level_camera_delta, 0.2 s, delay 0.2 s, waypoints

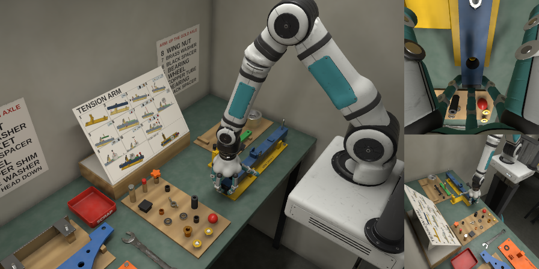R 104 901 865, 2 100 3, -1 3 -100, 98, tips 0 -119 127, 117 -38 125, 12 25 152, -14 19 148, -26 -6 153. Base. Camera 953, 1 61 79, 100 -2 0

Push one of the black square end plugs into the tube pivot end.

R505500507500501500488t500500501i500500500m495489496r507493497l509501497 B500499499
